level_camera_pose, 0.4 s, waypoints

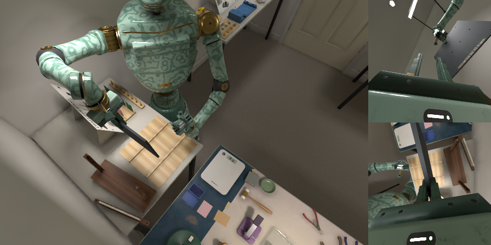R -229 673 385, 30 95 -5, -60 14 -79, 8. L -42 868 514, -39 -89 -25, -74 46 -49, 36. Base. Camera 1156, 0 87 50, 100 0 0
R443668346530595495440514421008 L490717378461411475426546451036 B500500500

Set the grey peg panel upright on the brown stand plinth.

R420679320521597487450500414000 L490717379
